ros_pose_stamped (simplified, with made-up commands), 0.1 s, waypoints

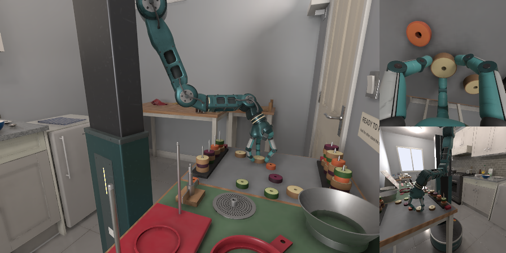R 350 -336 882, 1 0 -100, 1 100 0, 46, tips 0 -31 152, 29 17 152, -27 15 152. Base. Camera -469 -625 1231, 75 62 -25, 64 -77 -2
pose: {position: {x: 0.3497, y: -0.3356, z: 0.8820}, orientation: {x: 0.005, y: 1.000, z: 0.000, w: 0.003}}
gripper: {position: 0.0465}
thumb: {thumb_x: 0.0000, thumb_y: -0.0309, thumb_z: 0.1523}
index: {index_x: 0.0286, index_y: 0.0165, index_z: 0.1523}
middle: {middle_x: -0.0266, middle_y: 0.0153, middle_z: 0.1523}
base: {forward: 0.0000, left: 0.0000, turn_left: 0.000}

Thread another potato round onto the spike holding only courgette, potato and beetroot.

pose: {position: {x: 0.3433, y: -0.3279, z: 0.9020}, orientation: {x: 0.005, y: 1.000, z: -0.001, w: -0.001}}
gripper: {position: 0.0284}
thumb: {thumb_x: 0.0000, thumb_y: -0.0074, thumb_z: 0.1428}
index: {index_x: 0.0006, index_y: 0.0000, index_z: 0.1383}
middle: {middle_x: -0.0010, middle_y: 0.0003, middle_z: 0.1387}
base: {forward: 0.0003, left: 0.0000, turn_left: 0.001}
